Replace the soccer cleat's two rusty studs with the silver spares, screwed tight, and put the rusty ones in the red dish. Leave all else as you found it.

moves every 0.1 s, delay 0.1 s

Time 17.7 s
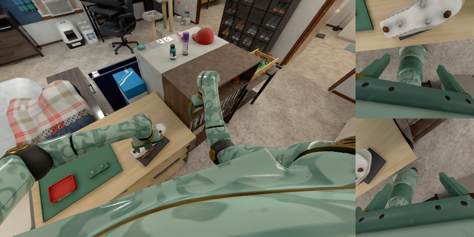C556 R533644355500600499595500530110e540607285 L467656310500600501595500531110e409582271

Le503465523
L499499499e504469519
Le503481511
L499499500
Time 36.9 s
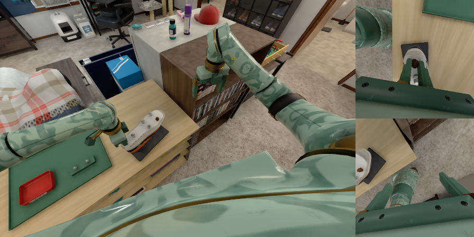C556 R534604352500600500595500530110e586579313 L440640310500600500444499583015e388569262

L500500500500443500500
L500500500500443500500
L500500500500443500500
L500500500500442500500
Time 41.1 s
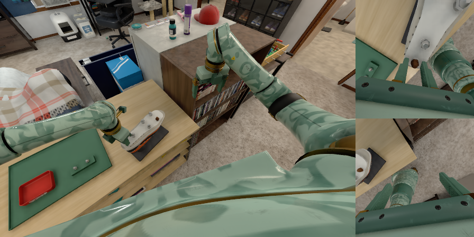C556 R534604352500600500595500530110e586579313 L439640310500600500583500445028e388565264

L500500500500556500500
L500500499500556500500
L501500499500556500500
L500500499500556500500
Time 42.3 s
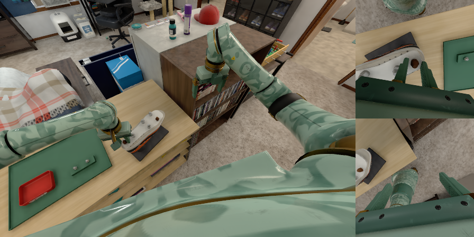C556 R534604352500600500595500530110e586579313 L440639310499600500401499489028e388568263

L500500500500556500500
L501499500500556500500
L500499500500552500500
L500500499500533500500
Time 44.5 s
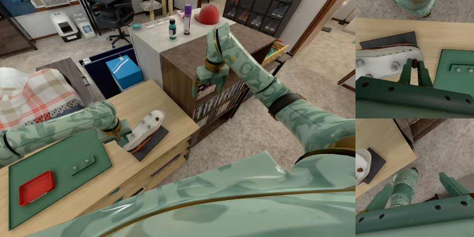C556 R534604352500600500595500530110e586579313 L440639310500600500416500445015e388567263

L500500499500442501500
L500500499500442501500
L500500499500443500500
L500500499500442500500
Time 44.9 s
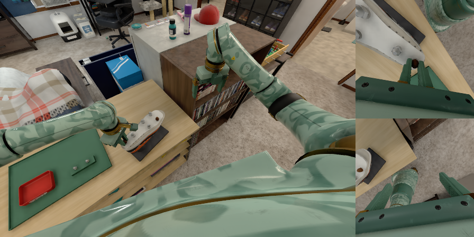C556 R534604352500600500595500530110e586579313 L440639310500600500485500401015e388567263

L500500499499443500500
L500500499499443500500
L500500499500442500500
L500500499500442500500
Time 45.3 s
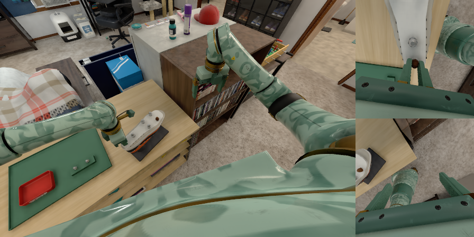C556 R534604352500600500595500530110e586579313 L440639310500600500563500422015e388566264

L500500499500442500500
L500500499499443500500
L500500500500442500500
L500500500500442500500
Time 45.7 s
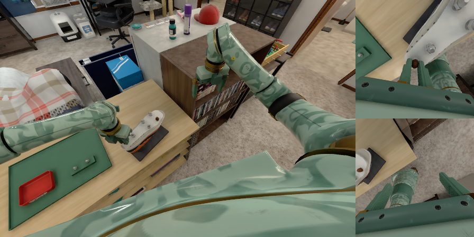C556 R534604352500600500595500530110e586579313 L440639310500600500600500495015e387565264

L500500500500443500500
L500500500500445500500
L500500499500457500500
L500500499500472500500
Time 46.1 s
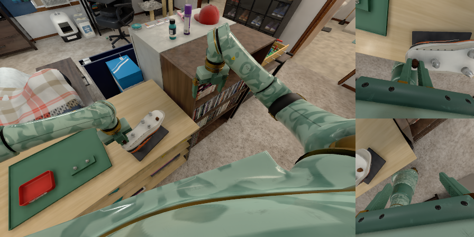C556 R534604352500600500595500530110e586579313 L440639310500600500578500563015e387564264

L500500499500480500500e500503498
L500500500500484500513
L500500500500490500500
hold
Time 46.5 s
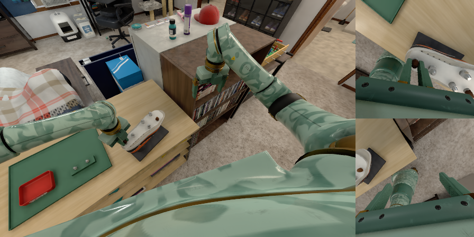C556 R534604352500600500595500530110e586579313 L440639310500600500543500590024e387565264

hold
hold
hold
L500499499500523500500
L500499499500545500500
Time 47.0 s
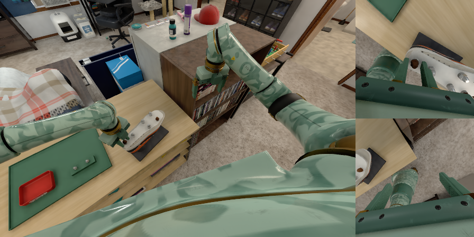C556 R534604352500600500595500530110e586579313 L440640310500600500541500591028e388565264

L500500499500554500500
L500500500500555500500
L500500500500556500500
L501499500500556500500
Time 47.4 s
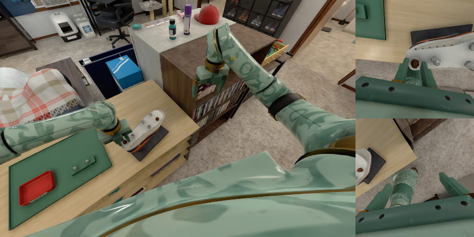C556 R534604352500600500595500530110e586579313 L440640310500600500590500543028e388565264

L500499500500555500500
L500499499500555500500
L500500499500555500500
L500500499500555500500
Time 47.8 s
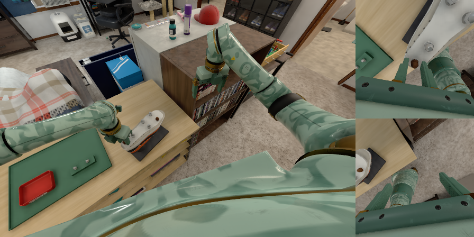C556 R534604352500600500595500530110e586579313 L440639310500600500597500474028e388566263

L500500500500556500500
L500500500500556500500
L500500500500555500500
L500499500500555500500
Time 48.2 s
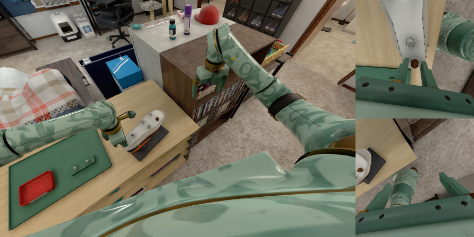C556 R534604352500600500595500530110e586579313 L440639310500600500539500408028e388567263

L500499500500555500500
L500500499500556500500
L500500499500556500500
L500500499500555500500
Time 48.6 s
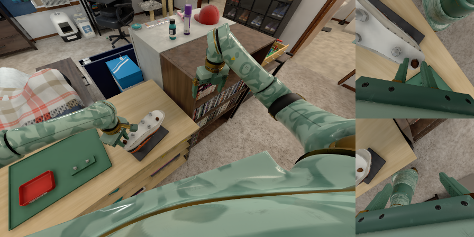C556 R534604352500600500595500530110e586579313 L440639310500600500460500408028e388568263

L500499500500555500500
L500499500500555500500
L501500500500556500500
L501500499500556499500
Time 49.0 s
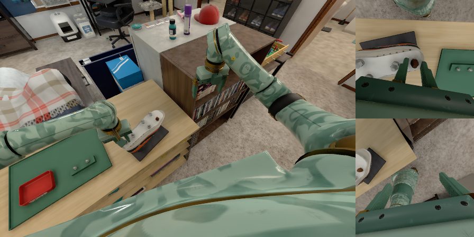C556 R534604352500600500595500530110e586579313 L439639310499600500406499465028e388568263

L500500499500555499500
L499499500500555500500
L500499500500555500500
L500500500500552500500
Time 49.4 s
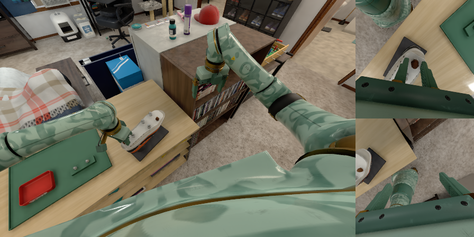C556 R534604352500600500595500530110e586579313 L440639310500600500410500543028e388569262

L500500500500533500500
L500500500500513500500
hold
L500499499500500499472
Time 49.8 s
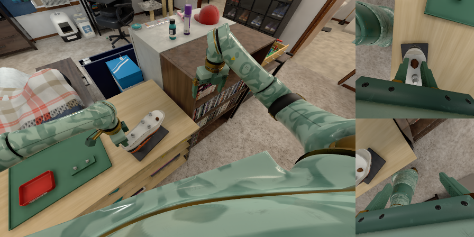C556 R534604352500600500595500530110e586579313 L439639310500600500441500581028e388569262

L500499499
hold
hold
hold
hold
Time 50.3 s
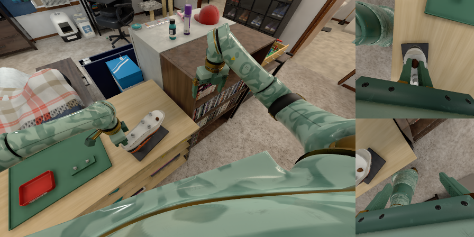C556 R534604352500600500595500530110e586579313 L439639310500600500441500581015e388569262

L500500500500476500500
L500500500500453500500
L500500500500444500500
L500500499500443501500
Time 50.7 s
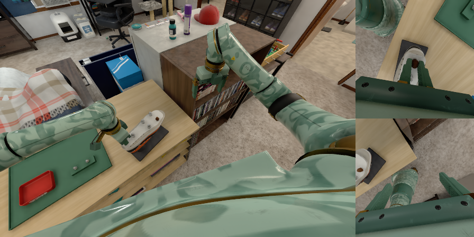C556 R534604352500600500595500530110e586579313 L440639310500600500413500549015e388569262

L500500499500442501500
L500500499500442500500
L500500499500442500500
L500500499500443501500
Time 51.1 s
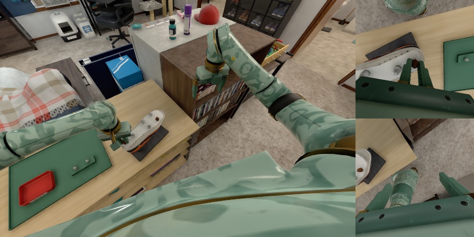C556 R534604352500600500595500530110e586579313 L440639310500600500405500468015e388568262

L500500499500443500500
L500500499500442500500
L500500499500442500500
L500500499499443500500
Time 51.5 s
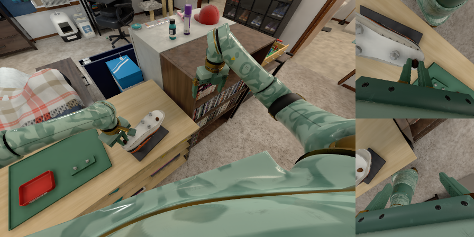C556 R534604352500600500595500530110e586579313 L440639310500600500460500408015e388568263

L500500499500443500500
L500500499500442500500
L500500499500442500500
L500500499499442500500
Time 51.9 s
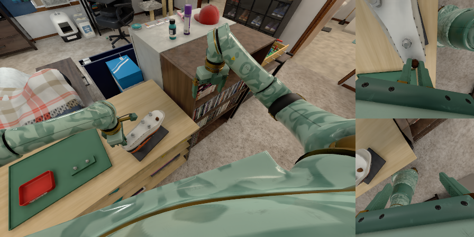C556 R534604352500600500595500530110e586579313 L440639310500600500542500409015e388567263

L500500499499443500500
L500500499500442500500
L500500499500442500500
L500500499500443500500
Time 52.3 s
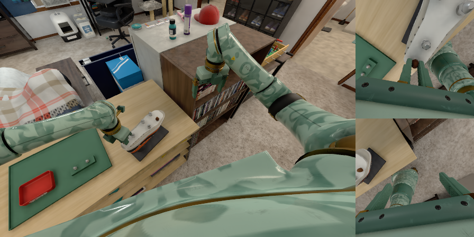C556 R534604352500600500595500530110e586579313 L440639310500600500595500470015e388566264

L500500499500443500500
L500500499500442500500
L500500499500442500500
L500500499500444500500
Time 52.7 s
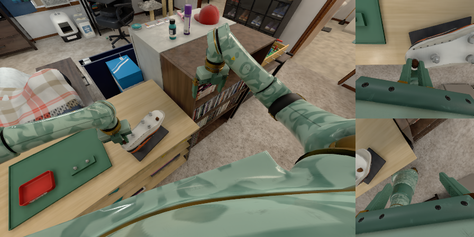C556 R534604352500600500595500530110e586579313 L440639310500600500586500551015e387565264

L500500499500454500500
L500500499500466500513
L500500499500482500500
hold
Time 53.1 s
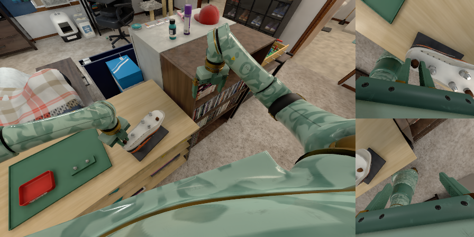C556 R534604352500600500595500530110e586579313 L440639310500600500543500590028e387564264

L501500500500499500500
hold
hold
L500499500
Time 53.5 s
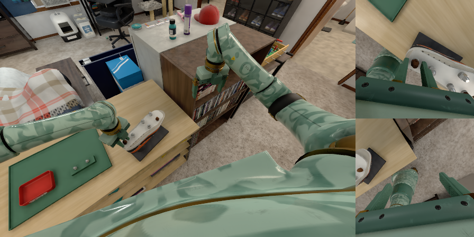C556 R534604352500600500595500530110e586579313 L440639310500600500540500592028e387564264

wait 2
L500499500500523500500
L500500500500546500500
L500500499500555500500
L500500499500556500500
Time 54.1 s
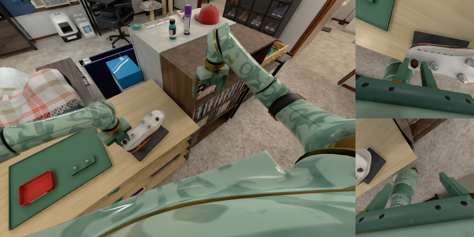C556 R534604352500600500595500530110e586579313 L440639310500600500574500567028e387564264

L500500499500556500500
L500500500500556500500
L500499500500556500500
L500499500500556500500
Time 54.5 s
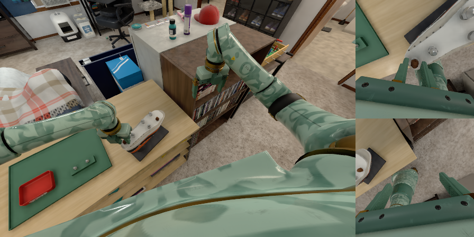C556 R534604352500600500595500530110e586579313 L440639310500600500600500492028e388565264

L500500500500556500500
L500500500500556500500
L500500499500556500500
L500500499500557500500
